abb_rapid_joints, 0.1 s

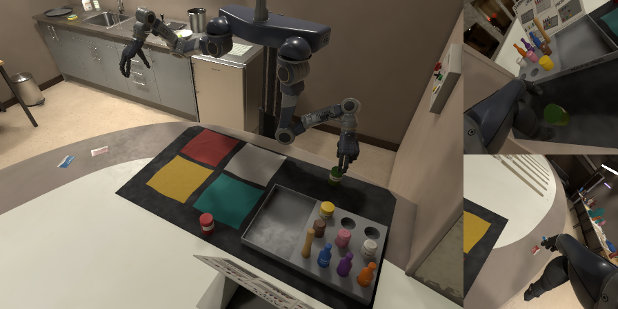R joints 81 77 -44 102 76 -100 8, 419 -421 389, 0 0 -100, 100 0 0, 96, tips 15 -12 123, 21 106 124, 4 106 125, -13 107 122, -28 104 102. L joints 80 5 35 117 36 -110 -64, 81 489 124, 0 0 -100, -81 -58 0, 80, tips 15 0 124, 24 -94 126, 6 -94 125, -10 -40 66, -21 -39 59. Torso joints 791. Base. Camera 1011 797 989, -51 -53 -67, -69 72 -4
T_ROB_R: MoveAbsJ [81.5,77.1,-44.3,101.8,76.4,-100.2,8.4], vmax, fine, tool0;
T_ROB_R: g_MoveTo 96.0;
T_ROB_R: Set_thumb [14.9,-12.0,123.1];
T_ROB_R: Set_index [21.1,105.7,124.2];
T_ROB_R: Set_middle [3.9,106.3,125.3];
T_ROB_R: Set_ring [-12.5,106.7,121.6];
T_ROB_R: Set_little [-28.1,104.4,102.2];
T_ROB_L: MoveAbsJ [80.3,5.2,35.4,117.3,35.9,-110.3,-64.0], vmax, fine, tool0;
T_ROB_L: g_MoveTo 79.6;
T_ROB_L: Set_thumb [15.4,0.5,124.3];
T_ROB_L: Set_index [23.7,-94.0,125.5];
T_ROB_L: Set_middle [6.5,-94.3,125.1];
T_ROB_L: Set_ring [-9.6,-40.0,65.7];
T_ROB_L: Set_little [-21.4,-39.0,59.4];
Set_torso [791.2];
Set_base [0.0,0.0,0.0];

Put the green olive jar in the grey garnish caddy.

T_ROB_L: MoveAbsJ [80.0,3.7,35.4,116.6,36.2,-108.3,-64.7], vmax, fine, tool0;
T_ROB_L: g_MoveTo 79.9;
T_ROB_L: Set_thumb [15.4,0.6,124.3];
T_ROB_L: Set_index [23.6,-94.8,125.5];
T_ROB_L: Set_middle [6.5,-94.5,125.1];
T_ROB_L: Set_ring [-9.7,-40.0,65.4];
T_ROB_L: Set_little [-21.2,-39.1,59.4];
Set_base [-0.2,0.0,0.0];
